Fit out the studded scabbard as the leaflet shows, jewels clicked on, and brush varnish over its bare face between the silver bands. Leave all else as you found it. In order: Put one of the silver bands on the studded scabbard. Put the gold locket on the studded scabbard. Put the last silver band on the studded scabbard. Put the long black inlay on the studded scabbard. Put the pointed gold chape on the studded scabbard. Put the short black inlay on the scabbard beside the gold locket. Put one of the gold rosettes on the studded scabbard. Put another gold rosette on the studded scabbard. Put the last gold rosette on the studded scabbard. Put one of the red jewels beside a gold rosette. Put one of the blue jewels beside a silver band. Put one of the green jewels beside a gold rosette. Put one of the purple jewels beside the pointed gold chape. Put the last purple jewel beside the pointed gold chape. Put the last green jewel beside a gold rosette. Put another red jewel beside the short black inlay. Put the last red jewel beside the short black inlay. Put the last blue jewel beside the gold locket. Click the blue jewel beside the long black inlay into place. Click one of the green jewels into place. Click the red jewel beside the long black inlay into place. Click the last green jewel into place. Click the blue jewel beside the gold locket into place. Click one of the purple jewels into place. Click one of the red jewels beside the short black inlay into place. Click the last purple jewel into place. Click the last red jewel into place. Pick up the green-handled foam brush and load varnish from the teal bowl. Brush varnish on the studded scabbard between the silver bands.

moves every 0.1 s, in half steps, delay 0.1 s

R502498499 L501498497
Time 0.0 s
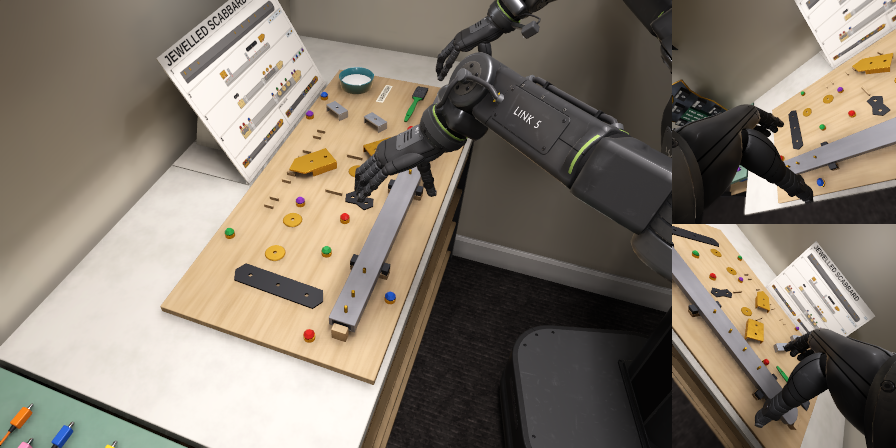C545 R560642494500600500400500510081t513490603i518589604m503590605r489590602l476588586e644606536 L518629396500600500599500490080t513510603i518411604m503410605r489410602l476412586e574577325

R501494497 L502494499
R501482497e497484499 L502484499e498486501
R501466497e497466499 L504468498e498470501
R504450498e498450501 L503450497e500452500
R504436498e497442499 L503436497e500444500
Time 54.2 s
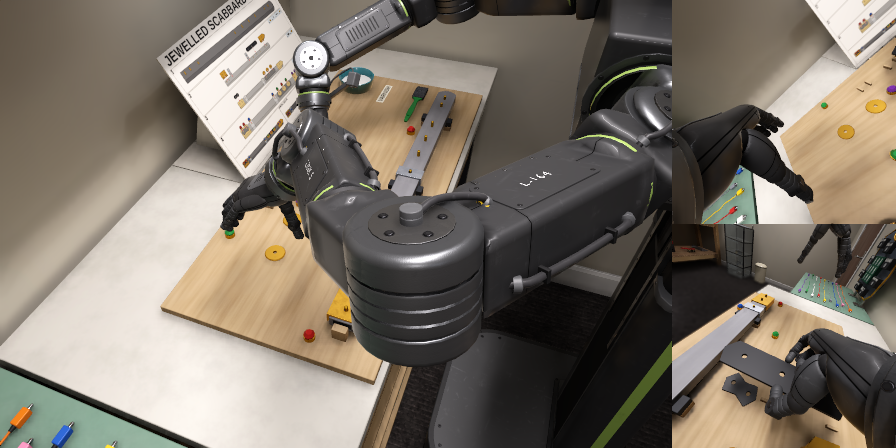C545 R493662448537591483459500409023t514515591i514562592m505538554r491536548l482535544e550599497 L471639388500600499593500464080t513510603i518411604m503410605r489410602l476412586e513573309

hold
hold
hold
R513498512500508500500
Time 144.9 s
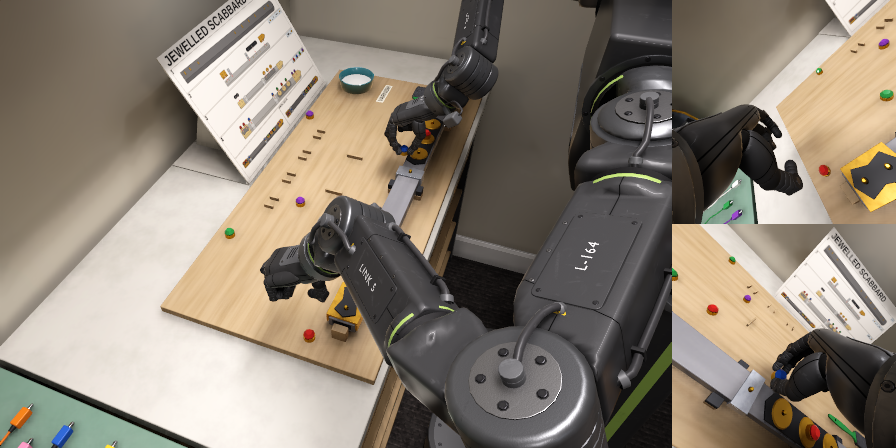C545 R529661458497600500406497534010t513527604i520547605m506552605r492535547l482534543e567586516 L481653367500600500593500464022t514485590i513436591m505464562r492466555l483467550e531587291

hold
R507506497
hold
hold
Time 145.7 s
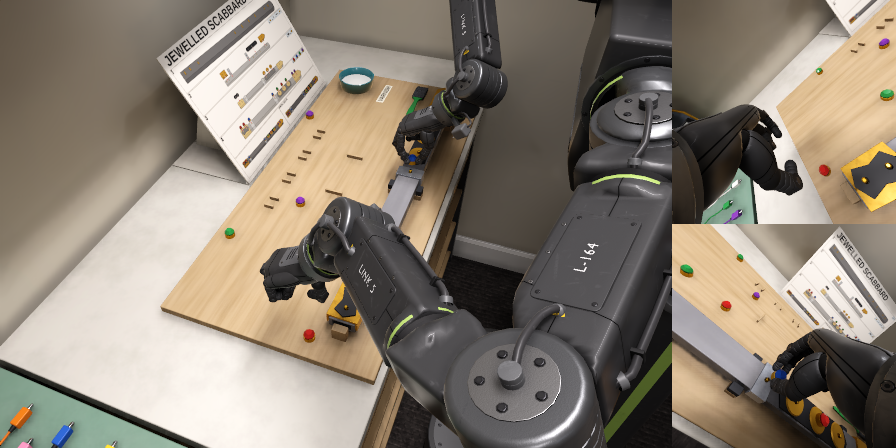C545 R531663456499600502406498535010t513527604i520547605m506552605r492535547l482534543e562583513 L481653367500600500593500464022t514485590i513436591m505464562r492466555l483467550e531587291

R501520497499498509500e483504483
R499520498 Le493494505
R502518499
R503514501
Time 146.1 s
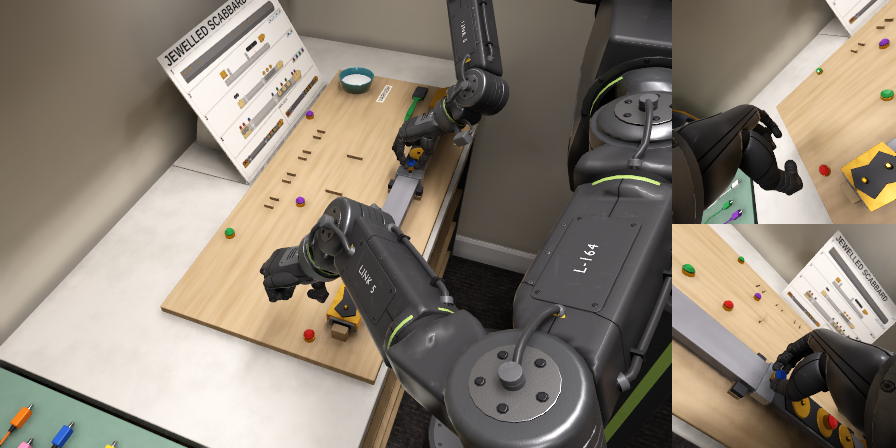C545 R530666455494600501406494534010t513527604i520547605m506552605r492535547l482534543e559584510 L481653367500600500593500464022t514485590i513436591m505464562r492466555l483467550e531587291

R503512501
hold
hold
hold
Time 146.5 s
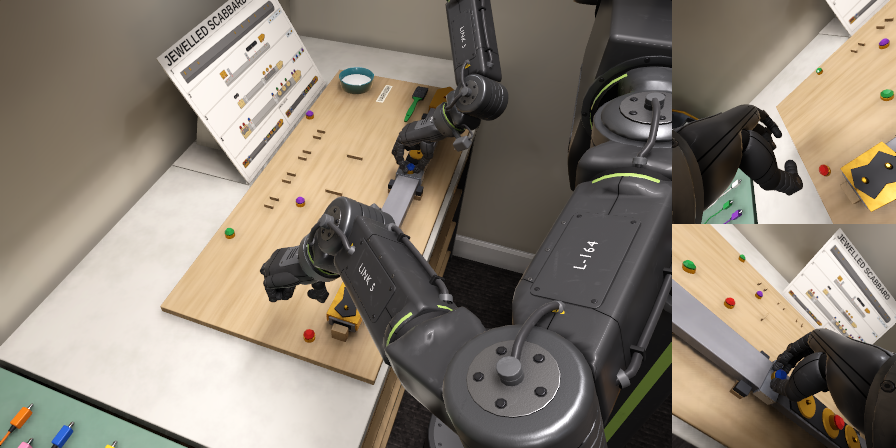C545 R530668455494600501406494534010t513527604i520547605m506552605r492535547l482534543e559585510 L481653367500600500593500464022t514485590i513436591m505464562r492466555l483467550e531587291

R502500499t502510497i499495498m499494497r500501500 L499498492
R503502501t501504499i499498499m500498499 L495498482
Rt500499500i500501500m500501500r500499500 L488498464498498501500
Ri500502500r500499500 L482498449
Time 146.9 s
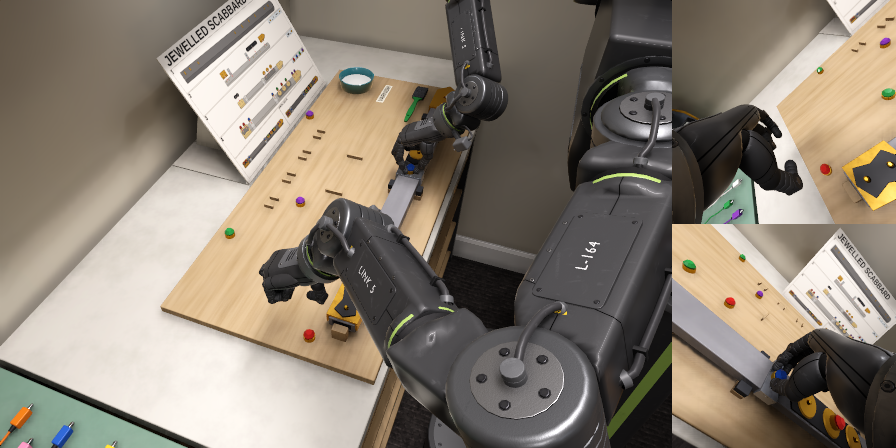C545 R530668455494600501406494534011t513527604i520547605m505552605r492536547l482534543e559585510 L481653366500600500593500464022t514485590i513436591m505464562r492466555l483467550e531586290

Rt500498500i500502500m500502500 L480498441
R502498499t500498500i500502500m500502500 L480498443
R502486499t500494500i500507500m500506500r500500501l500500501 L485498456
R498470494t500494500i500509500l501498502e495474498 L490498469
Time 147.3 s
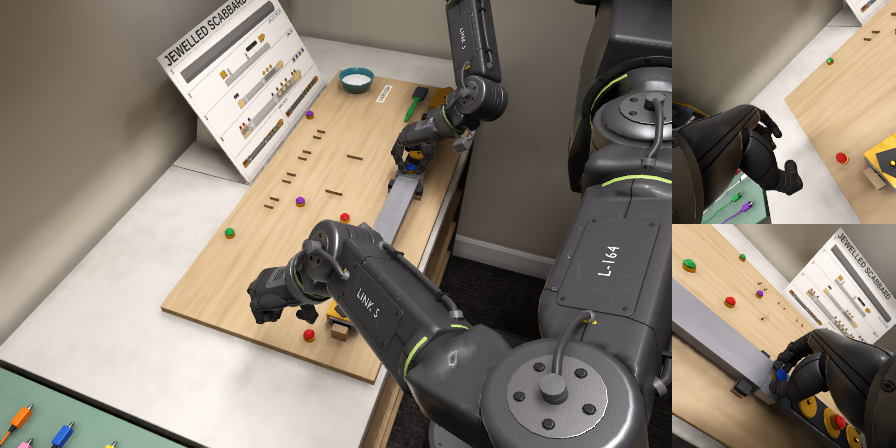C545 R530669455494600501406494534015t513525604i520550605m505554605r492535547l482534543e559586510 L477653357500600500594500465022t514485590i513436591m505464562r492466555l483467550e537585287

R481458477500498500500t500496500r500499505l500499504e481466484 L496498484
R459456454499492498500r500499504e465462464
R436468428500488496500l500500502e447472445
R419482411500484496500r500500502l500500501e438486429
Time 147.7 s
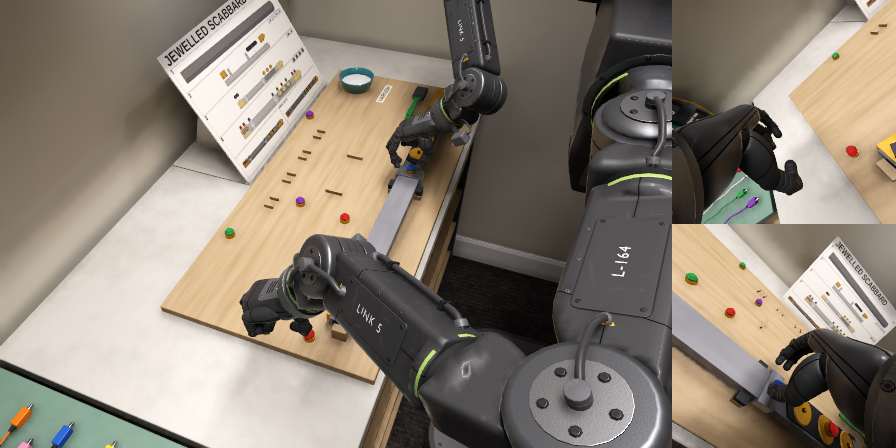C545 R527663452494600501406494533027t513519604i521559605m505560605r492534551l482533546e557581508 L476653353500600500594500465022t514485590i513436591m505464562r492466555l483467550e539584286

R411492402499484496500l500500501e436494417
R409496398499484496500r500500502l500500501e440502412
R409498398499484498500r499500502l501500503e447504413 Le500500500
R409496398499482498500e452508415
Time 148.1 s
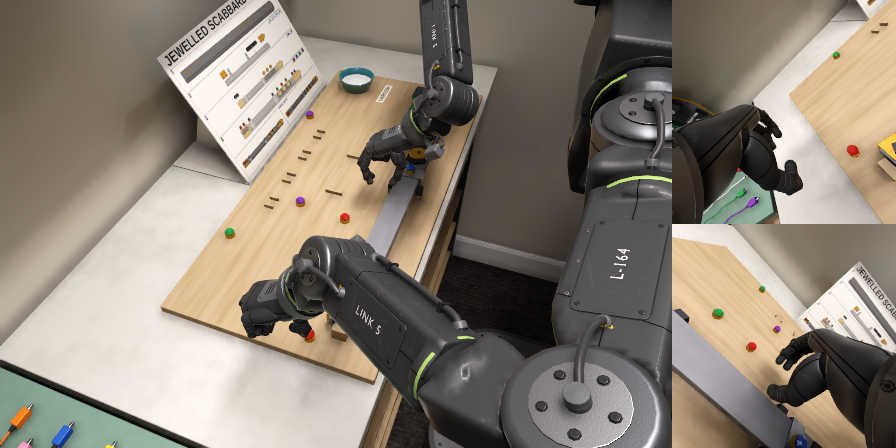C545 R513661437497600501403497525028t513519604i521559605m505560605r492534554l482533548e546579495 L475653353500600500594500465022t514485590i513436591m505464562r492466555l483467550e539585286

R409496398497482499500r500500501e457508411 L503496501e496494501
R411502402497482497500e462516412
R422514414497486499500e473532425
R439526431499488498500e484556442
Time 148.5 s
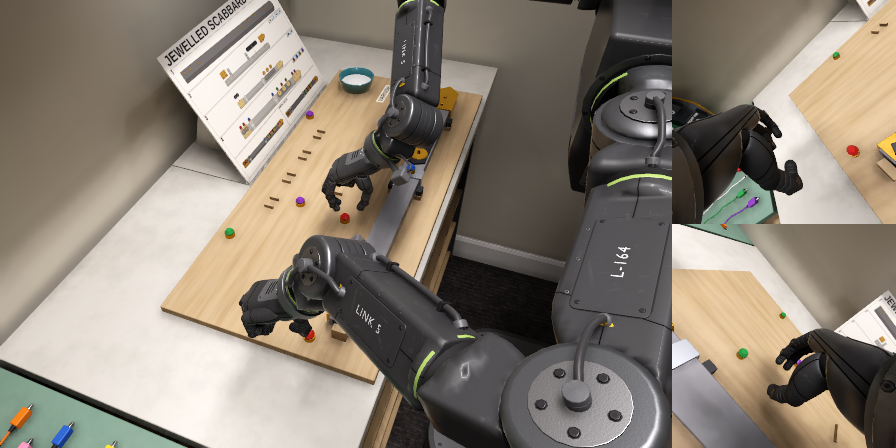C545 R496661418500600501401500514028t513519604i521559605m505560605r492534555l482533550e538582477 L476653353500600500594500465022t514485590i513436591m505464562r492466555l483467550e539584286

R463534459e494562468 Le498502501
R484536480e501558487
R497526497
hold
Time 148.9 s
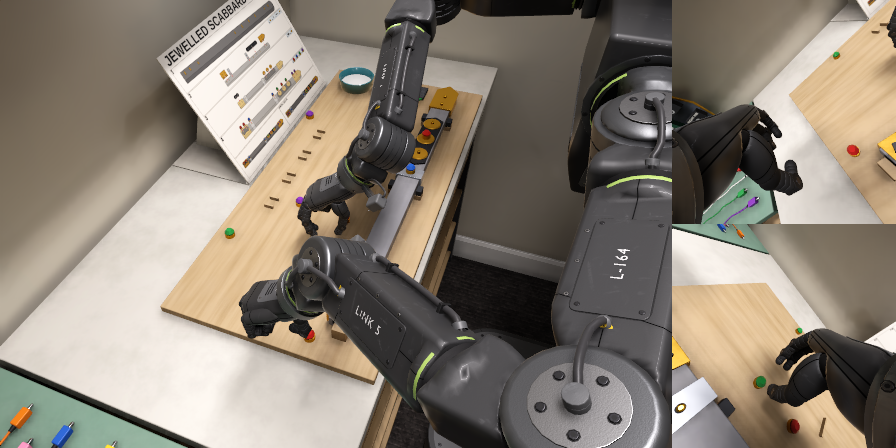C545 R490667410501600501401501510028t513519604i521559605m505560605r492534555l482533550e537591473 L476653353500600500594500465022t514485590i513436591m505464562r492466555l483467550e539584286

R503504503499500503500
hold
hold
hold
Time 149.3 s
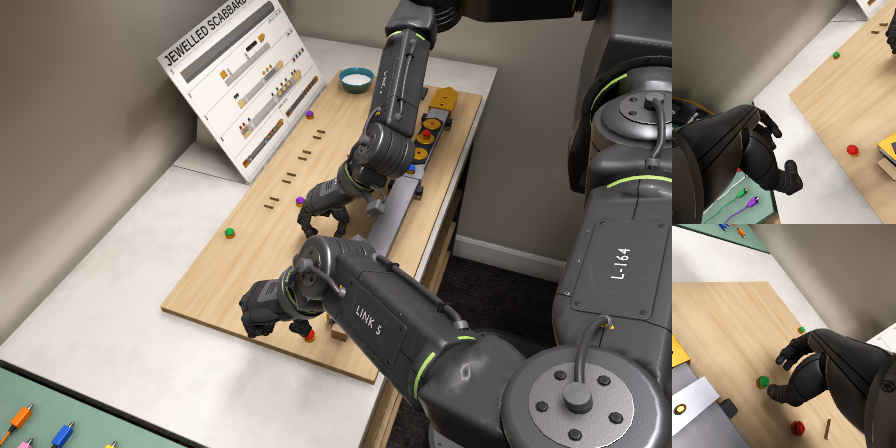C545 R490668410500600500400500510028t513519604i521559605m505560605r492534555l482533550e537591473 L476653353500600500594500465022t514485590i513436591m505464562r492466555l483467550e539584286

R503510501
R502522499e504528499
R502538499e508550499
R500546500
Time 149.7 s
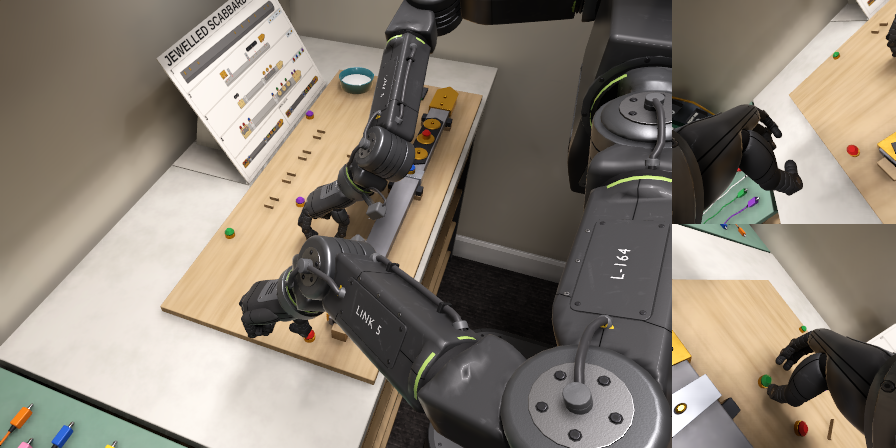C545 R490670410500600500400500510028t513519604i521559605m505560605r492534555l482533550e537593473 L476653353500600500594500465022t514485590i513436591m505464562r492466555l483467550e539584286

R503544501500498500500
R503532501t500502500i499497500m500498500
R503520501t500504500i499495500m500495500
hold
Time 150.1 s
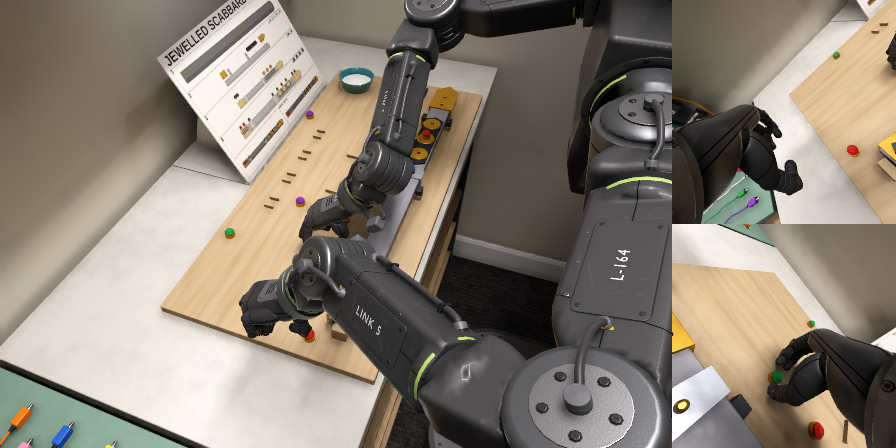C545 R489677410501600500400501509026t513520604i520558605m505559605r492534555l482533550e538600472 L476653353500600500594500465022t514485590i513436591m505464562r492466555l483467550e539585286

Rt500503500i500495500m500495500
R503500501t500503500i500495500m500495500
Ri500495500m500495500
Rt500503500i500495500m500495500
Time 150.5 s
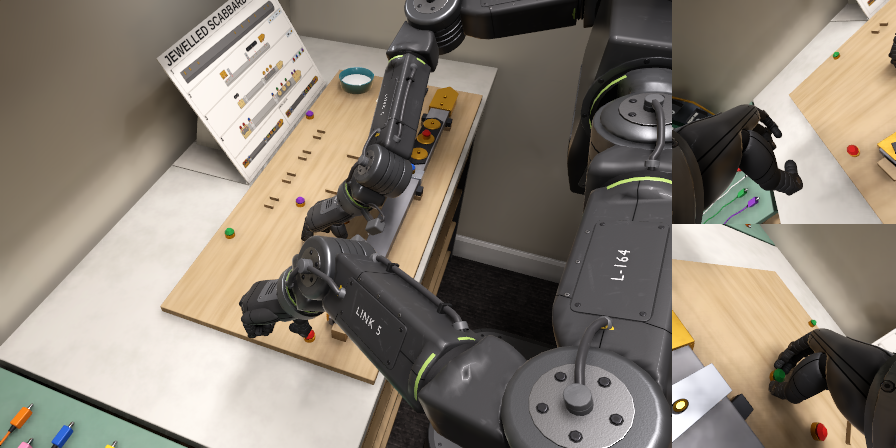C545 R489678410500600500400500509015t513524604i520551606m505552605r492534555l482533550e539601472 L476653353500600500594500465022t514485590i513436591m505464562r492466555l483467550e539585286

Rt500499500i500499500m500497500
Rt500505499i500498499m500498499
Rt501511497i499496498m500496498r500500498l500500498
Rt501516496i499494498m499495497
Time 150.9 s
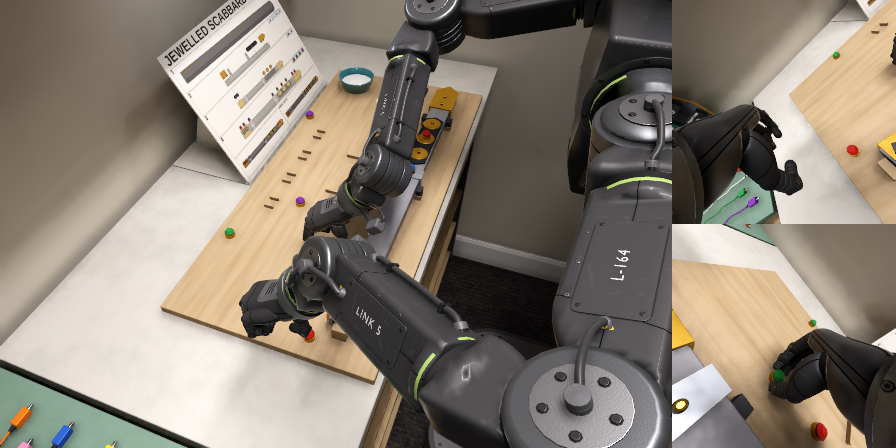C545 R489678410500600500400500509014t513524604i520550605m505550605r492534555l482533550e539601472 L476653353500600500594500465022t514485590i513436591m505464562r492466555l483467550e539585286

Rt501514496i499494498m499494497r500500497l500500498
Rt501514496i499492498m499493497l500500498
Rr500500498
Ri498492497r500500498l501500498
Rr500500498
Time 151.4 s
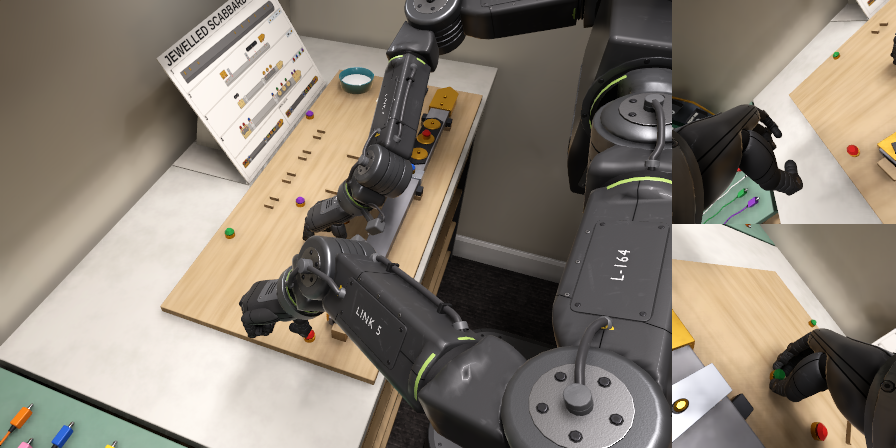C545 R489678410500600500400500509011t513526604i520549606m504550605r492534552l482533547e539601472 L476653353500600500594500465022t514485590i513436591m505464562r492466555l483467550e539585286

hold
Rr500500498l500500498
hold
hold
R503484503
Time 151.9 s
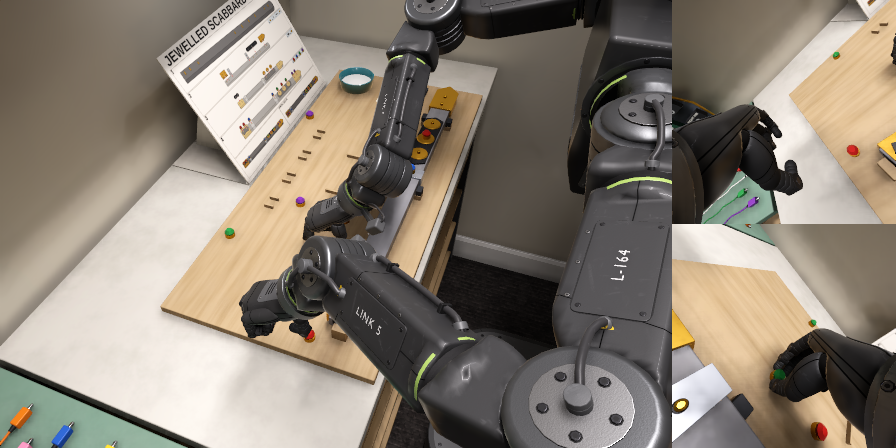C545 R489678410500600500400500509011t513526604i520549605m504549605r492534549l482533544e539601472 L476653353500600500594500465022t514485590i513436591m505464562r492466555l483467550e539585286

R503466503t500514495r499501499l500501499
R507434508
R513414517e499446530
R532416543e509442557
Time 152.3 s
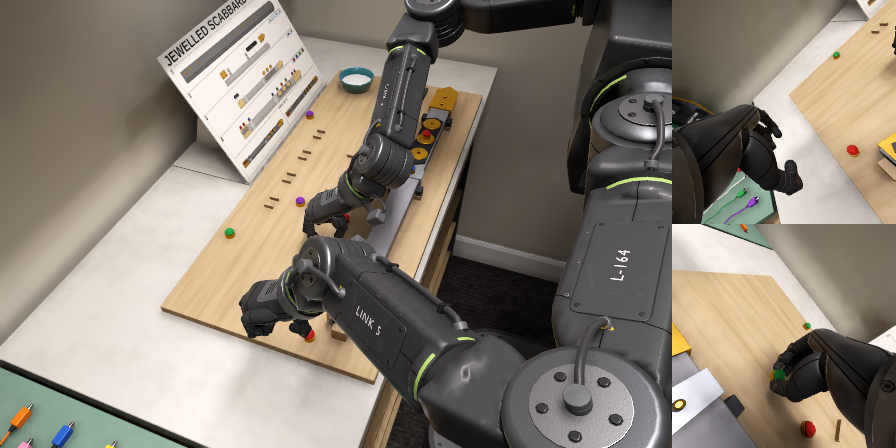C545 R490669411500600500400500509011t513526604i520549605m504550605r491534548l482534543e538596475 L476653353500600500594500465022t514485590i513436591m505464562r492466555l483467550e539585286

R552436574m501493497r500501499l500501499e523444583
R569462600e538458599
R575482612
R579494615
